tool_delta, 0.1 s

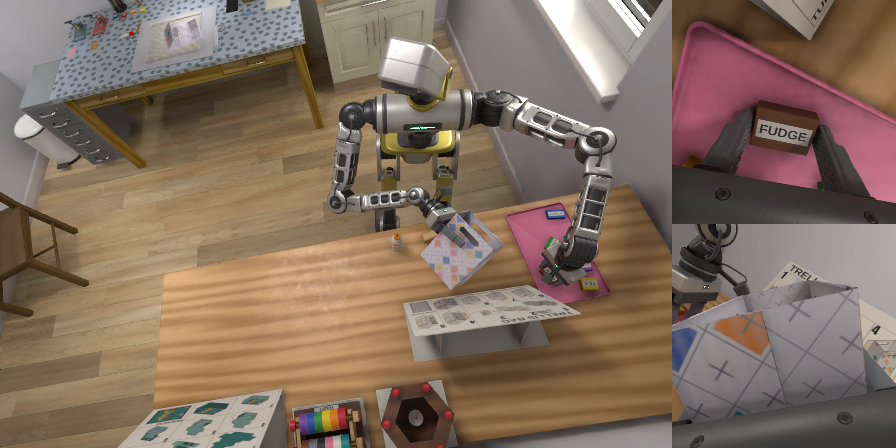R 226 1021 418, 60 -6 -80, -62 -67 -41, 80. L 484 1160 345, 0 100 0, -41 0 91, 55. Base. Camera 1178, -14 89 44, 99 16 0

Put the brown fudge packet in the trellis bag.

R500500500500500500498 L500500500500500500497 B500500500
